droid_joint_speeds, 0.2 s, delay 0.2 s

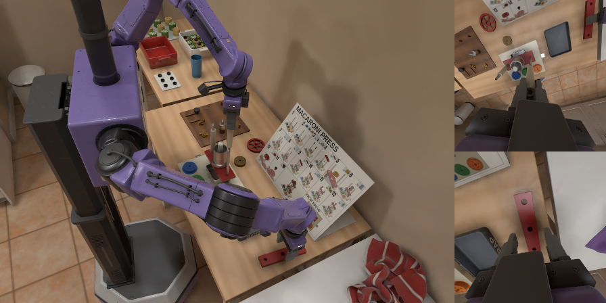R joints 110 46 28 89 -55 -52 35, 508 -362 839, 0 0 -100, 9 -100 0, 56. L joints 148 0 55 100 -8 -75 66, 388 -50 1134, 0 0 -100, -32 -95 0, 18. Torso joints 814. Base. Camera 159 -769 1825, 20 64 -74, 97 -24 5

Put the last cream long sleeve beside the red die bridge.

[0.00, 0.00, 0.00, 0.00, 0.00, 0.00, 0.00, 0.40, -0.02, -0.02, -0.02, 0.01, -0.03, 0.05, -0.01, 1.00, 0.000, 0.000, 0.000, 0.00]
